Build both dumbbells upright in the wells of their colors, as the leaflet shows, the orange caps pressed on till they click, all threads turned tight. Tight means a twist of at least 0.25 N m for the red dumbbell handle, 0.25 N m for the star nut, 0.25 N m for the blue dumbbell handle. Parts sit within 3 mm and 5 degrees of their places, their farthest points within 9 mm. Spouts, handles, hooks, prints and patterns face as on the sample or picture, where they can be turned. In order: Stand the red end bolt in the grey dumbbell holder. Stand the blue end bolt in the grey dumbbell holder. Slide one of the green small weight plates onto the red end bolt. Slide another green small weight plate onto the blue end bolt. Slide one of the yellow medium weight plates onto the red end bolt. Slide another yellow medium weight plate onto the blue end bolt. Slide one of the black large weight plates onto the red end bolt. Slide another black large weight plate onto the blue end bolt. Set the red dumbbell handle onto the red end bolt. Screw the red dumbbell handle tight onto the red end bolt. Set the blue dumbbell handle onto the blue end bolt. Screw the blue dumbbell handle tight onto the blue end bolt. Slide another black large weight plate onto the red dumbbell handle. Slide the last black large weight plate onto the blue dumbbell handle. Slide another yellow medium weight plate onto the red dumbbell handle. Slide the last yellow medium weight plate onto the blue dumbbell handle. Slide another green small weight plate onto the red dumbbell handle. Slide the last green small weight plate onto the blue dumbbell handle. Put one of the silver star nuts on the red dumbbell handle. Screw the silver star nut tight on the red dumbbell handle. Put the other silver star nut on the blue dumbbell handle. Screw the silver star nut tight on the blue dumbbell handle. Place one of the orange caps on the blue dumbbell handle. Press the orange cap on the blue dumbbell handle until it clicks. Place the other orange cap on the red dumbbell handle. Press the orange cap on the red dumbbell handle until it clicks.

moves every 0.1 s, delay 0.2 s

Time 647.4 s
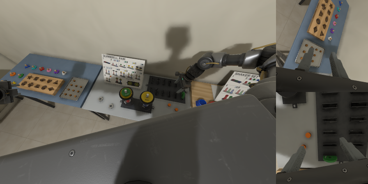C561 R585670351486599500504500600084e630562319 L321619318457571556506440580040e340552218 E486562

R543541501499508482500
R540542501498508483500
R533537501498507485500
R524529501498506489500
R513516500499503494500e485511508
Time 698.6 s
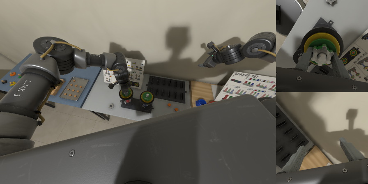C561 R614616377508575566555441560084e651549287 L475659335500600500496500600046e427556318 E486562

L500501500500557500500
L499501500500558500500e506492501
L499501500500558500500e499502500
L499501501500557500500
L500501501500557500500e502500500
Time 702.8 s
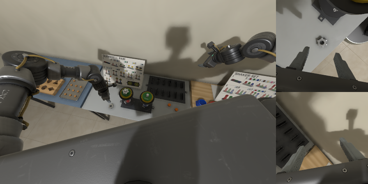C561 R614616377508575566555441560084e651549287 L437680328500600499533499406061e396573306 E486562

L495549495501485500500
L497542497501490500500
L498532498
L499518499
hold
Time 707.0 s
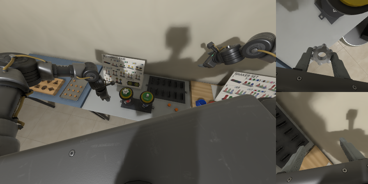C561 R614616377509575566555441560084e651550287 L441662326500600500533500406046e393561307 E486562

L523451502500509500500
L519458502500507500500
L514467501
L508481501
hold
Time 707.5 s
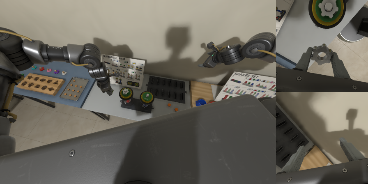C561 R614616377508575566555441560084e650550287 L451639328500600500521500402046e399545311 E486562

hold
L499500500
hold
hold
B500500499
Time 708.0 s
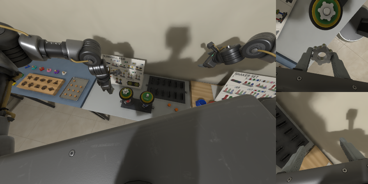C561 R614616377508575566555441560084e651549287 L452637328500600500521500402046e400543311 E486562

B500500492
B499500478
R501500499 B498500461
R503500498 L502499499500501500500 B497500448
L504498499 B496500439
R503500498 B496500432
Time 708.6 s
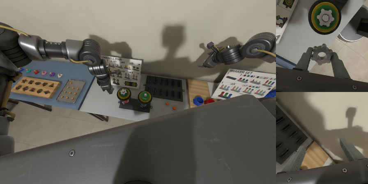C561 R615616377509575566555441560084e652549286 L452638328500600500521500402046e400544311 E486562

B496500429
B496500429
B497500434
B498500443
B498500453
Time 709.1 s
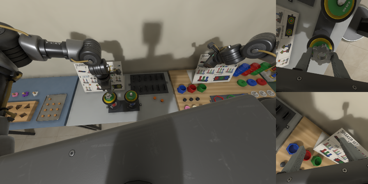C561 R615616377508575566555441560084e652549283 L452637328500600500520500402046e401543313 E486562

B499500467
R498500500 B500500483
R497499501 L497500499
R496499502
hold
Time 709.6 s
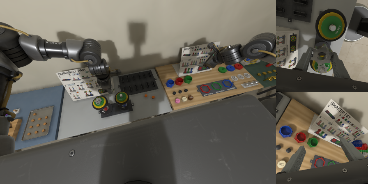C561 R615616377508575566555441560084e650549287 L452637328500600500520500402046e399544312 E486562

hold
hold
hold
hold
hold
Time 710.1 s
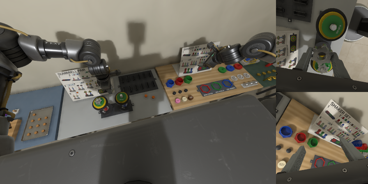C561 R614616377508575566555441560084e651549287 L452637328500600500520500402046e399544311 E486562

L509505499500503500500
L519511497500506500500
L528519496500511500500
L530523496500514500500
L528523496501513500500
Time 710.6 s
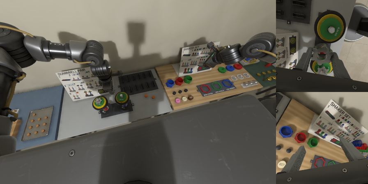C561 R615616377509575566555441560084e651549287 L457640327500600500515500401046e406547313 E486562

L521519497501506500500
L511511498500483500500
L503503499500461499500
L500500499500448499500e497506499
L500499500500445500500e500499500
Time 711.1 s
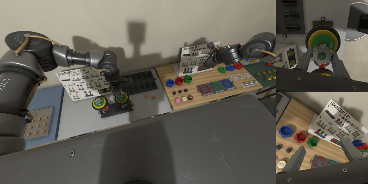C561 R614616377508575566555441560084e650549287 L467649326500600500517500401046e413555315 E486562

L500499500500445500500
L500499500500445500500e500502500
L500500499500446500500e502496501
L499499499500446500500
L500499500500445500500e500498500
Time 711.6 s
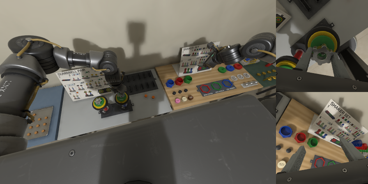C561 R614616377508575566555441560084e650550287 L467649326500600500585500447046e413556315 E486562

L500499500499444500500e500497500
L500500500500445500500
L500500500500445500500e500500500
L500499500500446500500e500498500
L499499500500445500500
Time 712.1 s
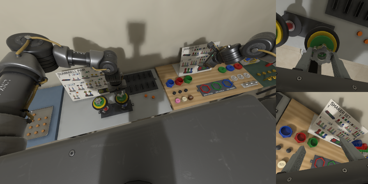C561 R614616377508575566555441560084e651549287 L467649326500600500588500547046e413555315 E486562

L500500499500445500500e500501500
L500500499499446500500e500499500
L500499500499446500500
L500499500500444500500e500499500
L499500500500444500500e502495501
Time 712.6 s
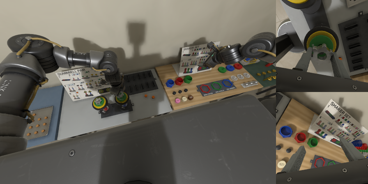C561 R614616377508575566555441560084e651549287 L467649326500600500524500597046e413555315 E486562

L500499499500445500500
L500499499500446500500e500499500
L500499500500449500500e500498500
L499500500500466500500
L500500500
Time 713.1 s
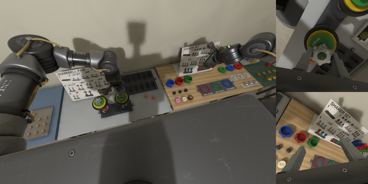C561 R614616377508575566555441560084e651549287 L467650326500600500428500569046e413554315 E486562

hold
L500499500500500500500
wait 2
L501502499
L501504498
L501507498
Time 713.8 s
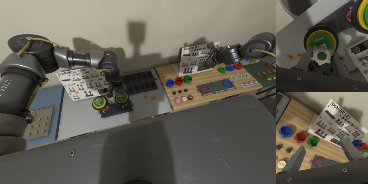C561 R614616377508575566555441560084e651550287 L467650326500600500415500552046e413555315 E486562

L500508499
L500510499
L499511500
L499510500
L500507500
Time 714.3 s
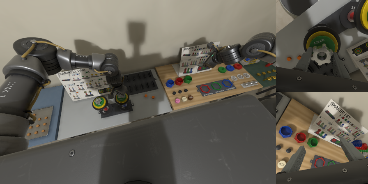C561 R614616377508575566555441560084e650550287 L468654325500600500415500552046e414559315 E486562

L500503499
hold
hold
hold
L500501500500521500500e502495501
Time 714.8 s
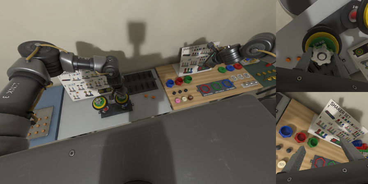C561 R614616377508575566555441560084e650550287 L467656325500600500415500552046e414560315 E486562

L500501500500543500500
L500502500500555500500e507487503
L500502500500557500500
L500502500500556500500
L500502500500557500500e507489502
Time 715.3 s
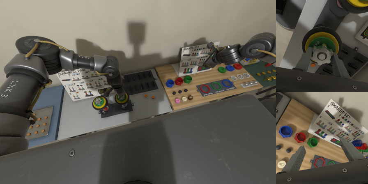C561 R614616377508575566555441560084e650550287 L468656325500600500464500593046e416555316 E486562

L500502500500556500500
L500502499500556500500e508487501
L500502499500557500500
L500502500500556500500
L500502500500556500500e504497501
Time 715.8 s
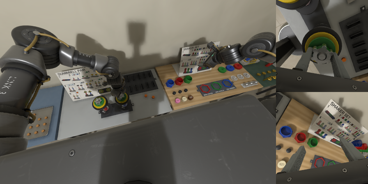C561 R614616377508575566555441560084e651550287 L468656325500600500549500587046e419550317 E486562

L500502499500557500500
L499502499500557500500e499503501
L499502499500557500500
Re501500500 L500502499500556500500e498504500
L500502499500557500500
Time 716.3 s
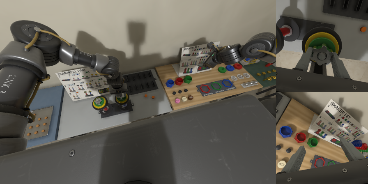C561 R614616377508575566555441560084e650549287 L467656325500600500600500499046e421547317 E486562

L499502499500556500500e499503501
L499502500500556500500e499502501
L499502500500556500500e498504500
Re500501500 L499502500500556500500e500502500
L499502499500556500500
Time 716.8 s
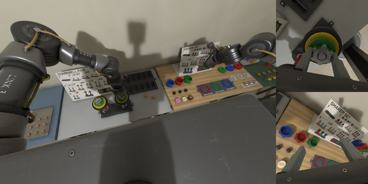C561 R614616377508575566555441560084e650549287 L467656325500600500555500417046e421547317 E486562

L499502500500556500500e500502501
L500502500500556500500
L499502500500556500500e498505500
L499502500500556500500
L499502500500553500500
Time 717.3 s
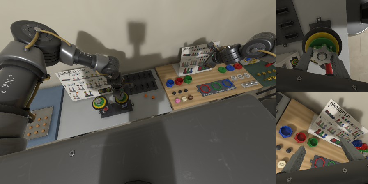C561 R614616377508575566555441560084e650549287 L468656325500600500462500407046e421547317 E486562

L500502500500535500500
hold
hold
L499502500
hold
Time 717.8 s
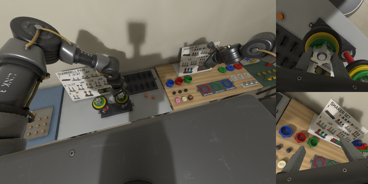C561 R614616377508575566555441560084e650549287 L468656325500600500422500437046e423545318 E486562

L499502500500500500515
hold
hold
L500501500
hold
L500499499
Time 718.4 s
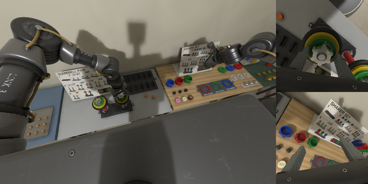C561 R614616377508575566555441560084e650549287 L467657325500600500422500437061e423546317 E486562

L500498499500488500500
L500499500500466500500
L500500500500449500500
L499500500500443500500
L499500500500442500500
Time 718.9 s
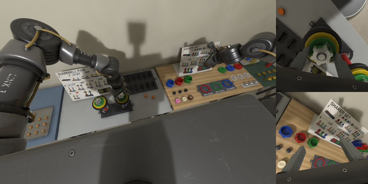C561 R614616377508575566555441560084e650549287 L467656325500600500436500423061e421547317 E486562

L500500500500442500500
L500500500500441500500
L500500500500442500500
L499501499500442500500e495511498
L500500500500442500500
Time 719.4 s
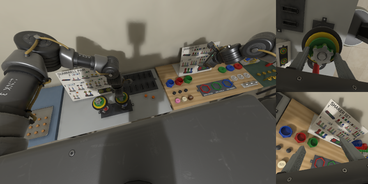C561 R614616377508575566555441560084e651549287 L468656325500600500530500405061e417554316 E486562

L500500500500442500500
L500500500500443500500
L500500500500442500500
L500500500500442500500e498504499
L500500499500441500500e500500500
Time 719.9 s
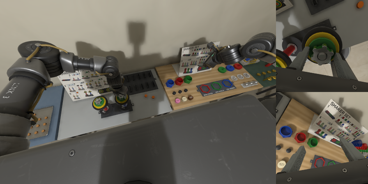C561 R614616377508575566555441560084e650549287 L468657325501600500599500483061e413562315 E486562

L500500500500442501500
L500500499500442500500e500500500
L500500500500442500500
L500499500500442500500e501495501
L500500500499441500500e502497501
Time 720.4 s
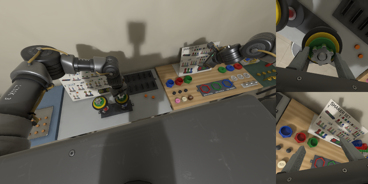C561 R614616377508575566555441560084e650550287 L467657325500600500574500568061e413563314 E486562

L499500500500442500500
L500500499500442500500e500500500
L499500499500442500500
L500499500500441500500e501495501
L500501500500442500500e502498501
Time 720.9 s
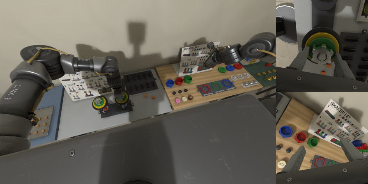C561 R614616377508575566555441560084e650549287 L467657325500600500483500598061e413563314 E486562

L500500501500442500500
L500500500500454499500
L499500499500475500500
hold
hold
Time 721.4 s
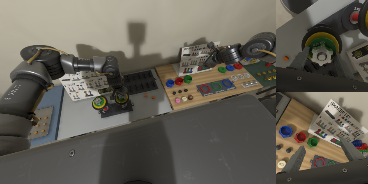C561 R614616377508575566555441560084e650549287 L467656325500600501407500538061e413564314 E486562

L500500500500500500460
L500500500500500500460
L500500500500500500460
L500500500500500500460
L499500500500500500490
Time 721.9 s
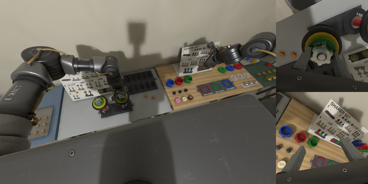C561 R614616377508575566555441560084e650549287 L467656325500600500407500536046e413564314 E486562

L499500500500500500490
L500500500500512500490
L500500500500534500500e502490502
L500500500500551500500
L500500500500557500500
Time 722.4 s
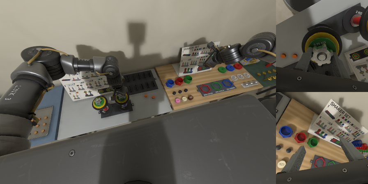C561 R614616377508575566555441560084e650549287 L468656325500600500411500545046e413564314 E486562

L500500500500558500500e506487503
L500500500500559500500
L500500500500559500500
L500500500500558500500e508485503
L500500500500558500500
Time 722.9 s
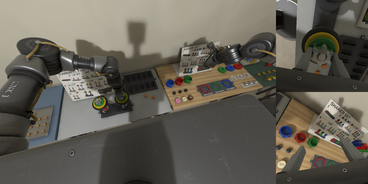C561 R614616377508575566555441560084e651549287 L468657325500600500489500599046e415558316 E486562

L500500499500559500500
L500500499500558500500
L500500499500558500500
L500500499500559500500
L500500500500559500500e505494501
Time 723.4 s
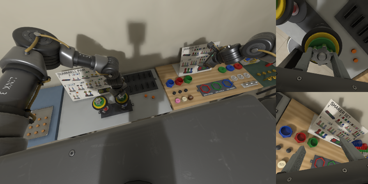C561 R614616377508575566555441560084e651549287 L468657325500600500578500563046e419551317 E486562

L500500500500558500500
L499500499500558500500e500501500
L499500499500558500500
L499500500500558500500e499502500
L499500499500558500500
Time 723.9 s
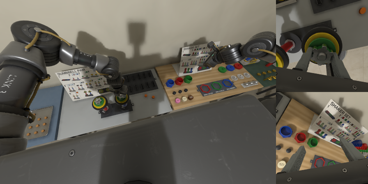C561 R614616377508575566555441560084e650549287 L467657325500600500591500458046e421548317 E486562

L499500499500558500500e498503500
L500500500500558500500
Re500499500 L499501500500558500500e497504500
L499501500500559500500
L499501499500559499500e499500500
